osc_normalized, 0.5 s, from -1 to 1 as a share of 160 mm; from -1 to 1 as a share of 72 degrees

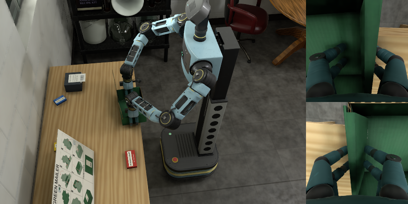R 452 -106 816, 0 0 -100, -9 100 0, 25, tips 19 -20 130, 19 21 130, -19 21 130, -19 -18 129. L 437 104 797, 0 -3 -100, -1 100 -3, 42, tips 19 29 131, 19 -29 131, -19 -30 131, -19 30 131. Base. Camera 469 1278 2395, -8 -63 -77, -99 12 1

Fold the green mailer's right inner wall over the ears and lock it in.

[0.001, -0.039, -0.014, 0.000, 0.000, 0.000, 0.89, 0.000, 0.026, -0.010, 0.000, -0.043, -0.012, 0.000, -0.037, -0.018, 0.000, 0.045, -0.014, 0.000, 0.003, 0.000, 0.000, 0.000, 0.000, 0.50, 0.000, 0.000, 0.000, 0.000, 0.000, 0.000, 0.000, 0.000, 0.000, 0.000, 0.000, 0.000, 0.000, 0.001, 0.001]
